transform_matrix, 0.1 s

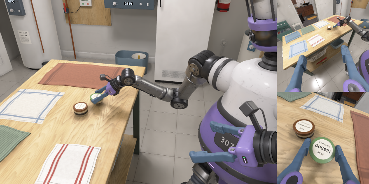R 384 -644 52, 65 -49 -59, -61 -80 0, 69. L 409 68 329, 25 -86 -45, -94 -32 9, 100. Camera 770 301 730, -48 -69 -55, -82 57 0
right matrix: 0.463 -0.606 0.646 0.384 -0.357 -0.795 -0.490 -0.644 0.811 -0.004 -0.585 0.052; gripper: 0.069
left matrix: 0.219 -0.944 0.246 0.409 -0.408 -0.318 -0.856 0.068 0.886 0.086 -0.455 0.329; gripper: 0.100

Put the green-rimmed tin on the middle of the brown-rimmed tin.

right matrix: 0.463 -0.606 0.646 0.391 -0.358 -0.795 -0.489 -0.643 0.811 -0.005 -0.585 0.069; gripper: 0.060
left matrix: 0.219 -0.944 0.246 0.409 -0.408 -0.318 -0.856 0.067 0.886 0.087 -0.455 0.329
